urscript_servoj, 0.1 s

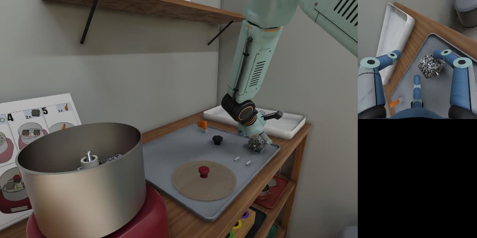R joints 40 38 110 -97 39 -29, 294 -503 78, -14 -79 -60, 12 59 -80, 76, tips 0 -46 146, 40 23 146, -40 22 147. Torso joints 263. Base. Camera 166 258 385, 52 -79 -33, -84 -54 -2
servoj([0.7002, 0.6643, 1.9265, -1.6969, 0.6881, -0.5137])
rq_move(119)
set_thumb([0.000, -0.046, 0.146])
set_index([0.040, 0.023, 0.146])
set_middle([-0.040, 0.022, 0.147])
set_torso([0.263])
set_base([0.000, 0.000, 0.0000])

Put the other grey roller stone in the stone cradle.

servoj([0.6957, 0.7078, 1.9222, -1.7505, 0.6928, -0.4480])
set_thumb([0.000, -0.046, 0.147])
set_base([0.000, 0.000, -0.0001])
